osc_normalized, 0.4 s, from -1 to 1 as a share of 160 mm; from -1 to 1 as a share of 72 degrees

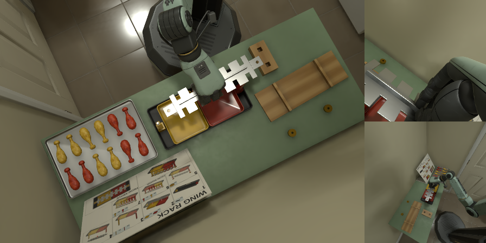R 485 207 1065, 2 13 -99, 65 75 11, 0, tips 20 45 148, 28 63 150, 5 62 150, -16 61 145. Base. Camera 720 199 2028, -11 -5 -99, -31 95 -1

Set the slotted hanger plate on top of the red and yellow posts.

[0.053, -0.311, -0.111, -0.034, -0.013, 0.005, 1.00, 0.000, 0.000, 0.000, 0.000, 0.000, 0.000, 0.000, 0.000, 0.000, 0.000, 0.000, 0.000, 0.000, 0.000, 0.000]
